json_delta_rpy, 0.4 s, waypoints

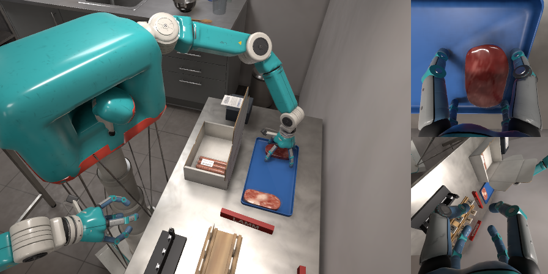R 288 -120 270, 15 81 -57, 78 26 57, 50, tips 0 -32 123, 31 0 123, 0 31 123, -31 0 123. L 410 539 14, -1 -1 -100, -93 36 1, 126, tips 0 73 123, 72 0 123, 0 -73 123, -73 0 123. Base. Camera 652 -234 915, -45 52 -73, 76 65 0

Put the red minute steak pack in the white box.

{"right": {"position": {"x": 0.3, "y": -0.5, "z": -0.7}, "rotation": {"roll": 0.1, "pitch": 0.1, "yaw": -0.2}, "grip": 0.40, "thumb": {"thumb_x": 0.0, "thumb_y": -0.2, "thumb_z": 0.0}, "index": {"index_x": 0.3, "index_y": 0.0, "index_z": 0.1}, "middle": {"middle_x": 0.0, "middle_y": 0.3, "middle_z": 0.1}, "ring": {"ring_x": -0.3, "ring_y": 0.0, "ring_z": 0.1}}, "left": {"position": {"x": -0.9, "y": -0.3, "z": -2.3}, "rotation": {"roll": -0.1, "pitch": 0.2, "yaw": 0.0}, "grip": 0.79, "thumb": {"thumb_x": 0.0, "thumb_y": -16.2, "thumb_z": 0.1}, "index": {"index_x": -18.1, "index_y": 0.0, "index_z": 0.1}, "middle": {"middle_x": 0.0, "middle_y": 18.7, "middle_z": -0.2}, "ring": {"ring_x": 19.2, "ring_y": 0.0, "ring_z": 0.8}}, "base": {"forward": -0.3, "left": 0.0, "turn_left": 0.0}}
